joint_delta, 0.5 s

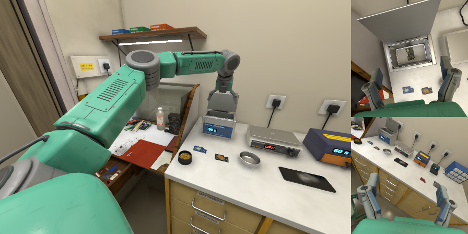R joints 163 -18 -52 133 90 -92 40, 412 -330 424, 68 62 -40, 71 -69 15, 116. L joints 121 32 60 62 -81 -76 51, 709 392 338, 38 18 -91, 43 -90 0, 116. Torso joints 262. Base. Head 49 24. Camera 104 71 539, 59 69 -42, 76 -66 0

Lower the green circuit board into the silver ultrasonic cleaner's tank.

L503500500501503497499500 B500500500
